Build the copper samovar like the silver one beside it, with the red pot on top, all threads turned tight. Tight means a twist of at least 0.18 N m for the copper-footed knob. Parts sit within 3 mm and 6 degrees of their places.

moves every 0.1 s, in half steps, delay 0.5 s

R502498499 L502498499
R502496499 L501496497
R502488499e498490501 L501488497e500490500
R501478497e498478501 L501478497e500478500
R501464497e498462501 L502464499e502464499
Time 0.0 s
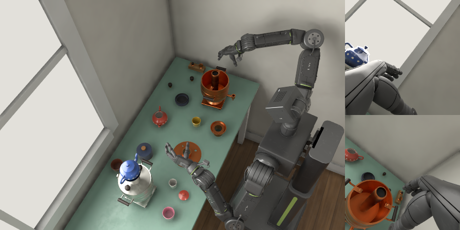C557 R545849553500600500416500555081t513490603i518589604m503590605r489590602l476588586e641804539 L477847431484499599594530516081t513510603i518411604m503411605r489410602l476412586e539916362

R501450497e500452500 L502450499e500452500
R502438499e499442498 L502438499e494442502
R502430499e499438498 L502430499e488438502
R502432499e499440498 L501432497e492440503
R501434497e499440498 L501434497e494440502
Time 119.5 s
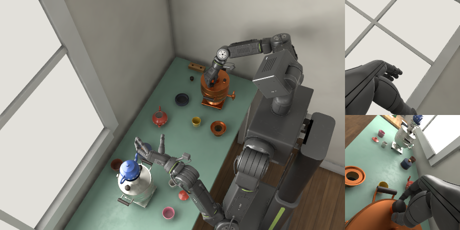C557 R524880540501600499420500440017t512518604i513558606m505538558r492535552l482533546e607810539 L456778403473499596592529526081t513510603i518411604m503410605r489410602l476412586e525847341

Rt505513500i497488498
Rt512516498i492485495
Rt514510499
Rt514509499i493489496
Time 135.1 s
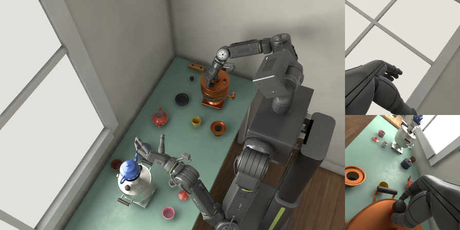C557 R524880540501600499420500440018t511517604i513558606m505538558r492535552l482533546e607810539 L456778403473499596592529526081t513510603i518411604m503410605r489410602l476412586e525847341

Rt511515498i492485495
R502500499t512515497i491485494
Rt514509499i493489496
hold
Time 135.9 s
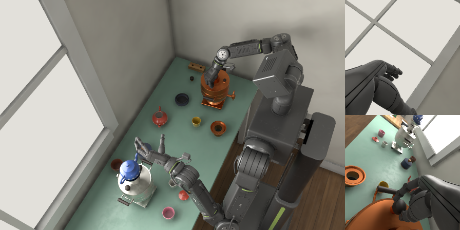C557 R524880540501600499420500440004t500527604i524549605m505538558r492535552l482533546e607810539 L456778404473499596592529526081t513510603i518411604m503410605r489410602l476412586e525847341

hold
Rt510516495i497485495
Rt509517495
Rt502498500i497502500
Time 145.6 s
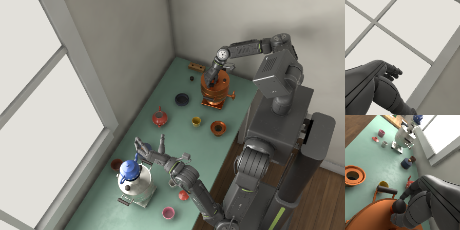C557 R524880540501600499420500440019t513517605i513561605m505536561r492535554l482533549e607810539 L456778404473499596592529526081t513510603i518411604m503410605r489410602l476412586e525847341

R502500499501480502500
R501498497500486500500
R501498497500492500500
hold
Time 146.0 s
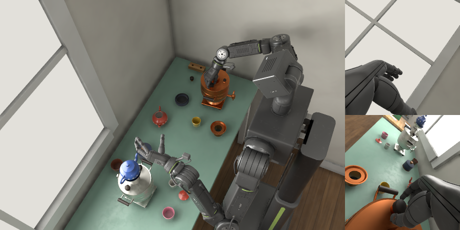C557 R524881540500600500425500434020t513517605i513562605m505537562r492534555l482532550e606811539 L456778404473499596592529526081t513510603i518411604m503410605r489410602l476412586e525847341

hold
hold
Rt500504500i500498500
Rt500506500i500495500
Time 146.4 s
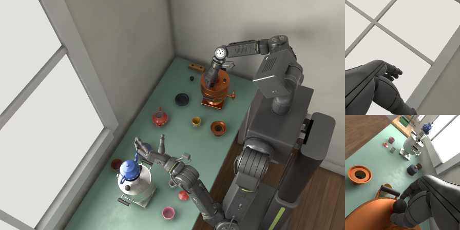C557 R524881540500600499431500428020t513517605i513562605m505537562r492534555l482532550e604812539 L456778404473499596592529526081t513510603i518411604m503410605r489410602l476412586e525847341

Rt500507500
Rt500504500i500495500
Rt500501499i500495500
Rt500509497i500493498
Rt503528490i504476491m500500498r500500498l500501499
Rt505542478i507463478m500500497l500500498
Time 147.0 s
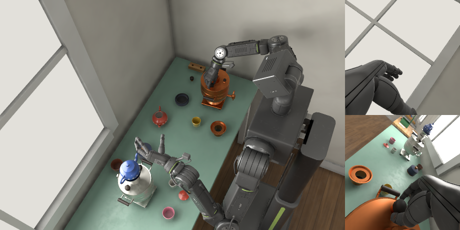C557 R524881540500600500431500427015t513520605i513559605m505537562r492534555l482532550e604812539 L456778404473499596592529526081t513510603i518411604m503410605r489410602l476412586e525847341

Rt507546472i508459472r500500497
Ri505460472m500500497l500500498
Ri507460473m500500497r500500498l501500498
R497500499r500500498
R497504497t508542474i508458473m500500497r500500498l501501498
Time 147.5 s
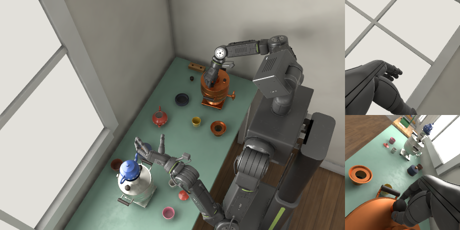C557 R524881540500600500431500427011t513522604i516555605m505537561r492534554l482533549e604812539 L456778404473499596592529526081t513510603i518411604m503410605r489410602l476412586e525847341

R497506497
R497508497m500500498r500500498l500500498
R497508497500506500500m500500498r500500498l500500498
R497508497500516500500
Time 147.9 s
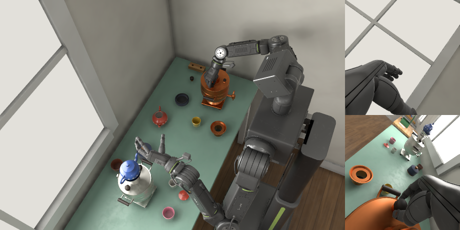C557 R524881540500600499431500427009t512525604i514556605m505537558r492534552l483533547e604812539 L456778404473499596592530526081t513510603i518411604m503410605r489410602l476412586e525847341

R497508497500522500500e511490502
R497508497500526500500m500501499r500501499l500501499
R497508497500528500500
R497508497500528500500
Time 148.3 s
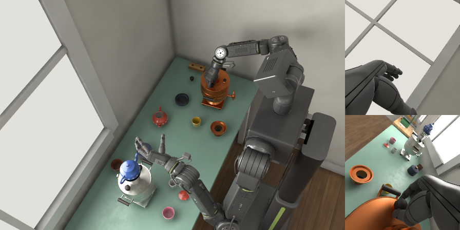C557 R524881540500600500431500427009t512525604i514556605m505537555r492534550l483533545e604812539 L457778403473499596592530526081t513510603i518411604m503410605r489410602l476412586e525847341

R496508499500528500500
R496508499500528500500t512542473r499501499l500501500
R496508499500528500500
R496508499500528500500
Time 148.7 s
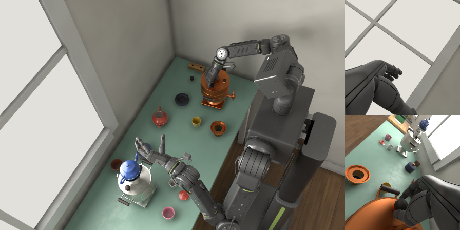C557 R524881540500600500424500435009t510525604i514556605m505537553r492534548l482534543e606810539 L457778403473499596592530526081t513510603i518411604m503410605r489410602l476412586e525847341

R496508499500528500500
R494506502500528500500t516543473i507459474r500501500
R494506502500530500500
R494506502500530500500
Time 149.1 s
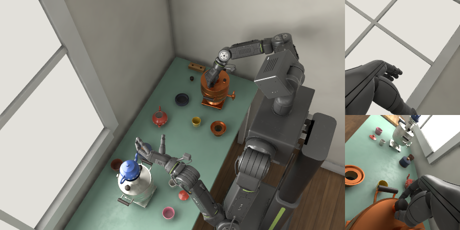C557 R524881540500600500415500447009t508525604i515556604m505538553r492535547l482535543e609809540 L457778403473499596592530526081t513510603i518411604m503410605r489410602l476412586e525847341

R496506501500530500500t518543472i507460474
R496506501501528502500
R496506501501528502500
R497506503500528500500t520544471
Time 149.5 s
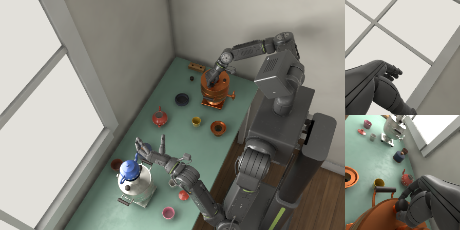C557 R524881540500600500409500459009t505525603i515555604m505538553r491536547l482535543e611807540 L457778403473499596592530526081t513510603i518411604m503410605r489410602l476412586e525847341

R499506503500530500500
R499506503498528501500
R498506501498522501500i508461475
hold
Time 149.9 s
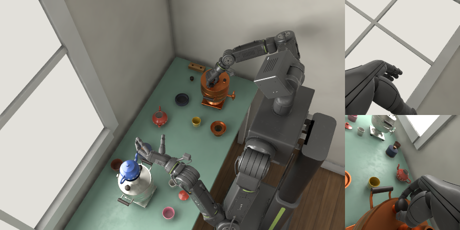C557 R524881540500600500404500473009t505525603i515555604m505538553r491536547l482535543e612806540 L457778403473499596592530526081t513510603i518411604m503410605r489410602l476412586e525847341

hold
hold
R498506505
Rt510541472i509462477
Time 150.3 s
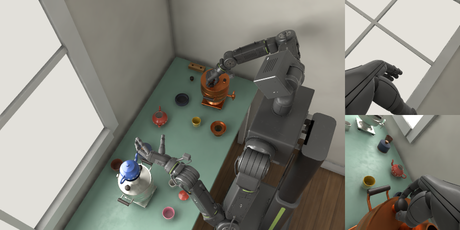C557 R524881539500600500401500487009t508525604i515555604m505538553r491536547l482535543e613805540 L456778403473499596592529526081t513510603i518411604m503410605r489410602l476412586e525847341

Rt497509494i505478483
R510496505t494497506i501492496m500500501r500499501l500500501
R512492504t490478516i497513509m500499504r500499504l501498504
R510492503t487461518i495529511m500500506r500499505l500499504
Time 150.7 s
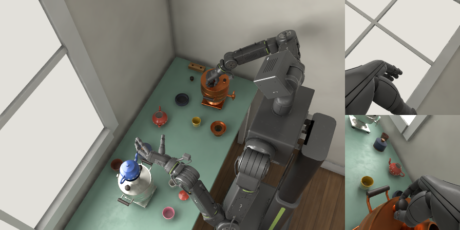C557 R523881539499600499400499490000t523544597i514548602m505538553r491536547l482535543e613806540 L456778403473499596592529526081t513510603i518411604m503410605r489410602l476412586e525847341

R506494506t489459517i496531509m500499504r500499504l501498505
R503496508t489467511i497531506m500500502l501499504
R506502511502500499500t488470506i499512502m500500502r500500502l501499502
Rt486470504i500501500m500500504r500500502l500500502
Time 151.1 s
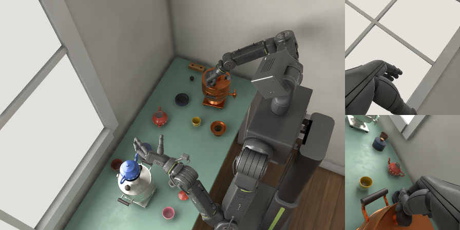C557 R523882539500600499400500491000t526559587i517531595m505538553r492536548l482535543e613806540 L456778403473499596592529526081t513510603i518411604m503410605r489410602l476412586e525847341

Rt484469503l500500501
Rt483468502i500497500
Rt481469501r500499501
Rt480471500
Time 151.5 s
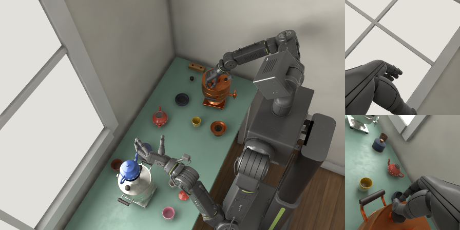C557 R522880538500600499400500492002t524536600i513564605m505537558r492534553l483533549e613805540 L455778402473498596592529526081t513510603i518411604m503410605r489410602l476412586e525847341

Rt480478498
R505504509500494500500t484493497
R503500501500488500500t503510501
R501498497500480500500t511516503
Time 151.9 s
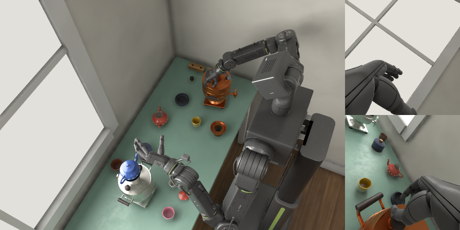C557 R522879538499600500400500492012t520526602i513562605m505537562r492534554l482533550e613805540 L456778402473498596592529526081t513510603i518411604m503410605r489410602l476412586e525847341

R501498497500474500500t511515502
R502500499500472500500t507510501
R503502501498470501500t505508500
R503502501498470501500t505509500
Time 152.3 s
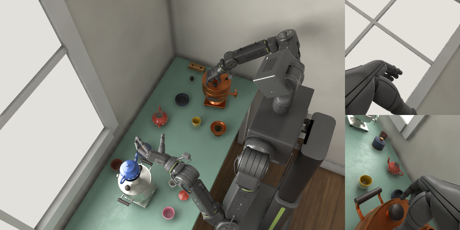C557 R524881541500600500400500491038t500499602i513562606m505537562r492534555l482533550e614805540 L456778404473499596592530526081t513510603i518411604m503410605r489410602l476412586e525847341

R502502499500468500500t504509499
R502502499501468502500t503509499
R502502499501470502500
R502502499500470500500t501508499
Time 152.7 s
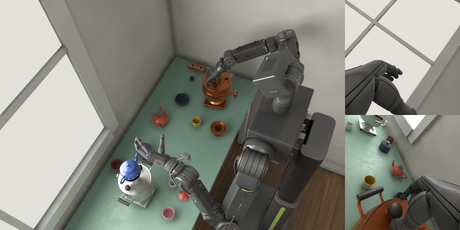C557 R524881541500600500403500478026t510511605i513562606m505537562r492534555l482533550e613805540 L456778403473499596592529526081t513510603i518411604m503410605r489410602l476412586e525847341

R502502499500470500500
R502500499500470500500t500507499
R502500499500474500500t500506499
R501500497500480500500
